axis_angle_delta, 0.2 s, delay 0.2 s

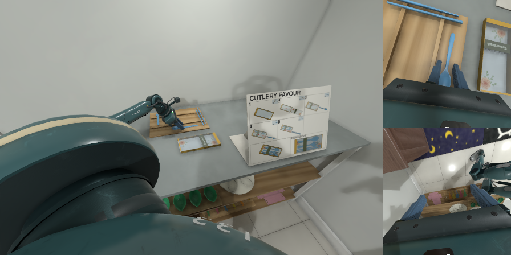R 285 -481 166, 8 16 -98, -87 49 1, 107. L 448 501 24, 50 -30 -81, -52 -85 0, 27. Base. Head 45 40. Camera 89 60 485, 54 54 -64, 71 -71 0

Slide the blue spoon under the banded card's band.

left position: 0.0 0.0 0.0; rotation: 0.82 0.51 0.26 0.1; gripper: 0.0
base: 0.0 0.0 0.0
